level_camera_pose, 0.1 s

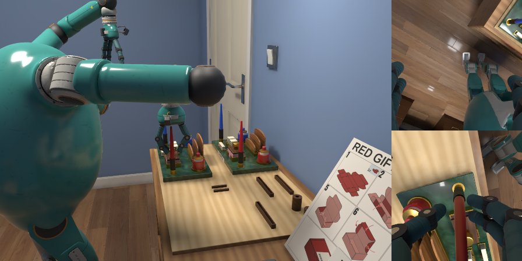R -86 382 997, 0 100 0, -100 0 4, 26, tips 0 -22 146, 12 20 146, -12 22 146. L -351 124 1377, 0 100 -1, 63 -1 -77, 126, tips 0 75 145, 12 -74 147, -12 -74 147. Base. Camera 507, -1 31 95, 100 3 0
R479595499500600500400500504026t500500500i500500500m500500500 L412531594500600499563499423126t500500500i500500500m500500500 B500500500

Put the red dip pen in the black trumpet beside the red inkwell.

R479595499500600500400500504046t500490500i500510500m500509500
